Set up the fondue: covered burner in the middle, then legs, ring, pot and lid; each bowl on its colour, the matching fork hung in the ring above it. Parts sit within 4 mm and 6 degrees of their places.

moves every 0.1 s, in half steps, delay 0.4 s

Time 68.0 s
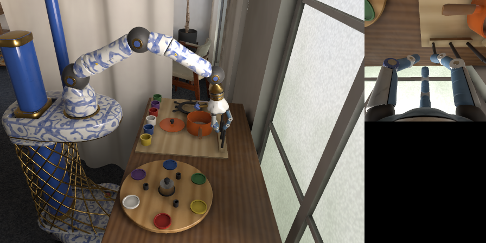C533 R555666504520598499554490584026t500478646i518511647m482510647e466580510

hold
hold
hold
R501520502
R501542502
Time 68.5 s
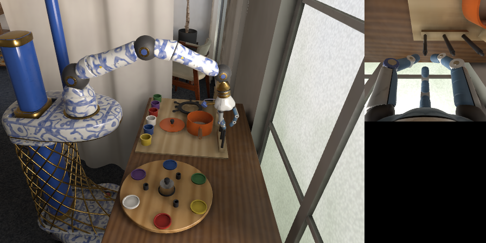C533 R560667508520598499554490584026t500478646i518511647m482510647e468584512

R501556502
R501556502t500502500i498498500m503498500
R500552500t500505500i496497500m505497500
R500542500
R500524500t500505500i495498500m505497500
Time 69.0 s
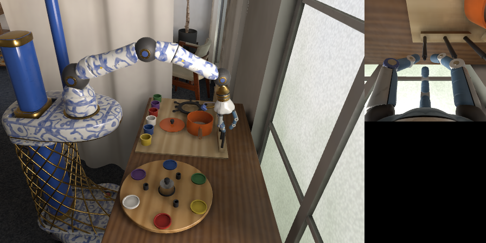C533 R560674508520598499554490584026t500478646i518511647m482510647e470587512

R500508500t500505500i495498500m505497500
Ri495498500m505497500
Rt500505500i495497499m505497499
Rt500499500i500499499m506497499
Rt500503498i496497497m505498497
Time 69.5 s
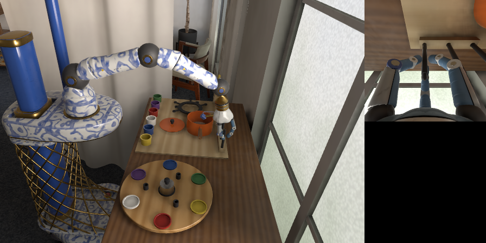C533 R560683508521598499554490584013t500485646i513508647m488507647e472592512

R500496500t500509495i488492493m512493493
R498476501t500513494i484491491m513492491
R496454500m512493492
R492444497
R490446491t500512494i485490491m513493492
